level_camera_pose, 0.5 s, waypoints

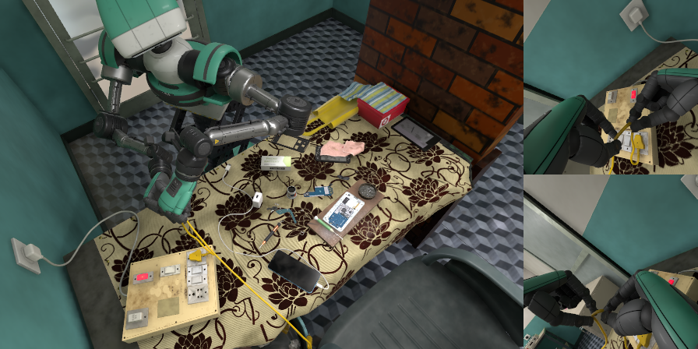R -287 728 417, 77 0 -64, -64 -1 -77, 0, tips 16 41 124, 17 52 126, 6 45 63, -10 43 56, -22 42 51. L -253 714 390, 8 99 -9, 72 1 69, 0, tips 16 -36 124, 16 -54 125, 7 -44 66, -10 -42 58, -21 -41 53. Camera 937, -6 81 58, 100 7 0
R428682354577500436436499423000t500500500i500500500m500500500r500500500l500500500 L437678347508599491572501569000t500500500i500500500m500500500r500500500l500500500

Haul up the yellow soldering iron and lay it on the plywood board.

R428682354576500436436499424000t503526488i505474487l501500500 L437679347508599491572501569021t499515501i499481500m500501509r500501508l501501506
